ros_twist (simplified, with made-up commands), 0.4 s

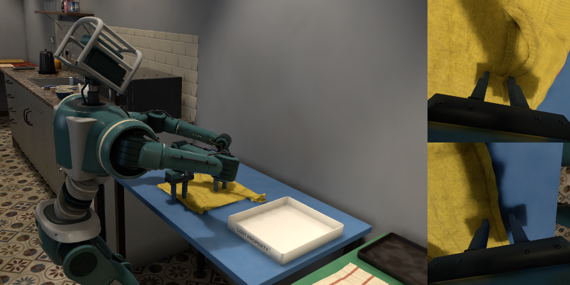R 354 -28 815, 0 0 -100, -100 -1 0, 38. L 548 -54 820, 0 1 -100, 100 1 0, 36. Base. Camera -413 -1198 1507, 59 74 -31, 79 -61 5

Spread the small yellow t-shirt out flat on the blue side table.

right_twist: {linear: {x: 0.006, y: -0.001, z: -0.002}, angular: {x: 0.00, y: 0.01, z: 0.00}}
right_gripper: {position: 0.028}
left_twist: {linear: {x: 0.000, y: 0.000, z: 0.000}, angular: {x: 0.00, y: 0.00, z: 0.00}}
left_gripper: {position: 0.036}
cmd_vel: {linear: {x: 0.000, y: 0.000}, angular: {z: 0.000}}
